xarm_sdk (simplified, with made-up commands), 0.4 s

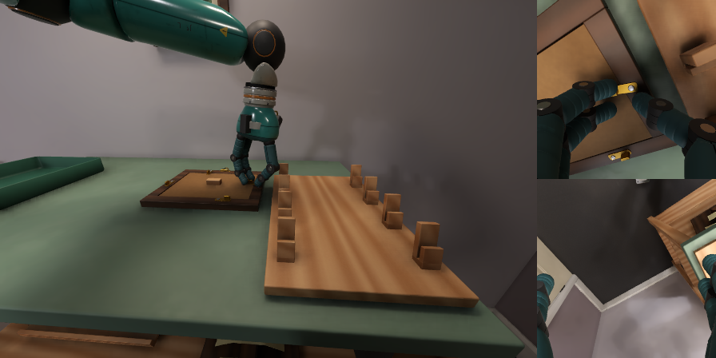R 263 -263 1077, 1 0 -100, 16 99 1, 126, tips 0 -75 146, 12 74 147, -12 74 147. L 495 218 831, -2 10 -99, -19 -98 -9, 13, tips 0 14 144, 12 -16 146, -12 -16 147. Base. Head 25 23. Camera 183 38 981, 84 39 -39, 42 -91 0
right.set_servo_cartesian([262.5, -262.5, 1076.7, 179.7, 0.3, 170.8])
right.set_gripper_position(850)
right.move_thumb(0.0, -74.9, 145.6)
right.move_index(11.5, 73.6, 146.7)
right.move_middle(-11.5, 73.7, 146.7)
left.set_servo_cartesian([494.8, 218.0, 830.7, -174.6, 2.2, -10.9])
left.set_gripper_position(85)
left.move_thumb(0.0, 13.6, 144.2)
left.move_index(11.5, -16.0, 146.3)
left.move_middle(-11.5, -16.2, 146.8)
base.move(0.0, 0.0, 0.0)
head.move(24.9, 22.9)

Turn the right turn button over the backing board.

right.set_servo_cartesian([264.0, -261.5, 1077.0, 179.7, 0.3, 170.8])
left.set_servo_cartesian([488.4, 220.2, 816.9, -174.2, 3.4, 2.0])
left.set_gripper_position(181)
left.move_thumb(0.0, 29.0, 149.4)
left.move_index(11.5, -14.8, 147.3)
left.move_middle(-11.5, -16.0, 146.8)
